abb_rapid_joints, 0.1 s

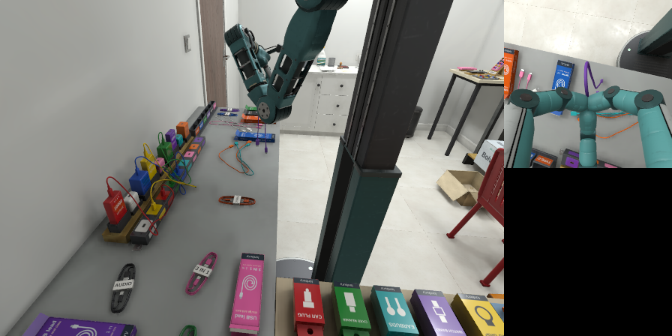R joints 47 16 126 -62 -104 -159, 189 -344 305, -37 -22 -90, 31 89 -34, 0, tips 0 -8 138, 7 4 138, -8 5 133. Torso joints 836. Base. Camera 210 721 580, 3 -85 -53, -100 -4 1
MoveAbsJ [46.8,16.2,126.2,-62.2,-104.3,-159.4], vmax, fine, tool0;
g_MoveTo 0.1;
Set_thumb [0.0,-8.0,137.5];
Set_index [6.7,3.8,137.7];
Set_middle [-8.1,4.7,132.5];
Set_torso [836.4];
Set_base [0.0,0.0,0.0];

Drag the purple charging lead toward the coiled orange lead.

MoveAbsJ [44.5,10.6,129.0,-59.2,-104.7,-152.5], vmax, fine, tool0;
g_MoveTo 0.0;
Set_thumb [0.0,1.6,130.3];
Set_index [-6.0,-2.9,127.4];
Set_middle [-5.1,2.6,130.1];
Set_base [-0.1,0.0,0.0];
